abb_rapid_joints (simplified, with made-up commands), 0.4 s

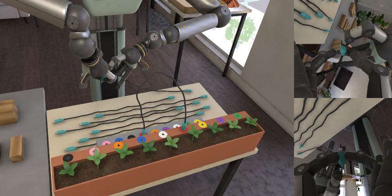R joints 101 41 -112 108 -65 31 -72, 415 -133 164, -38 30 -88, -64 -77 1, 7, tips 0 -16 128, 23 77 145, 0 10 130, -23 78 145. L joints 55 44 -92 128 -6 -20 -108, 404 -104 183, 28 -89 -37, 33 -27 90, 27, tips 0 23 145, 23 -95 135, 0 -22 146, -23 -102 130. Torso joints 746. Base. Camera 1162 -278 711, -70 32 -64, 36 93 7
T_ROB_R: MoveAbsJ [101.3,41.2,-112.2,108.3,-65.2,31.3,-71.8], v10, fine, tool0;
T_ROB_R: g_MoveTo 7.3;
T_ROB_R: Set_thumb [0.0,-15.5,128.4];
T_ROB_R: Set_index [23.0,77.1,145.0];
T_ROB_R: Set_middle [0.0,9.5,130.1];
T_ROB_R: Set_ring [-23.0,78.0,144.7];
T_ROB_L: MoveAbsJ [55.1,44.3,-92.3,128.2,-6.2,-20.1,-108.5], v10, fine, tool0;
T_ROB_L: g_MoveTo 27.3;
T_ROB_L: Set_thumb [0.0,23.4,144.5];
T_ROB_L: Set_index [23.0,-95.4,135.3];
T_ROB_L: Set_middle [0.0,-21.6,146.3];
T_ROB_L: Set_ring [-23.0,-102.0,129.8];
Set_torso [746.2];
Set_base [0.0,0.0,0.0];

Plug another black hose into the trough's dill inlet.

T_ROB_R: g_MoveTo 0.0;
T_ROB_R: Set_thumb [0.0,-5.2,123.0];
T_ROB_R: Set_index [23.0,77.2,144.9];
T_ROB_R: Set_middle [0.0,-7.0,119.6];
T_ROB_R: Set_ring [-23.0,77.6,144.9];
T_ROB_L: MoveAbsJ [53.7,42.0,-92.5,126.1,-4.3,-20.0,-110.7], v40, fine, tool0;
T_ROB_L: g_MoveTo 27.7;
T_ROB_L: Set_thumb [0.0,24.0,144.7];
T_ROB_L: Set_index [23.0,-100.0,131.2];
T_ROB_L: Set_middle [0.0,-22.3,146.4];
T_ROB_L: Set_ring [-23.0,-102.1,129.7];
Set_base [0.1,-0.1,0.0];
